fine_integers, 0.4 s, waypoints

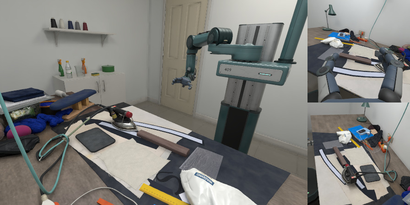R 175 -286 258, 95 30 -7, 31 -92 23, 90, tips 0 -53 123, 10 51 124, -10 51 124. Camera 967 199 485, -70 -62 -36, -67 74 3
17532,-28601,25772,-21796,-5988,-21086,8968,0,-5274,12269,967,5134,12367,-967,5134,12367

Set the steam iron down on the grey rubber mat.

22902,-32907,29362,-23705,159,-21174,6481,0,-4221,12227,967,3383,12318,-967,3383,12318
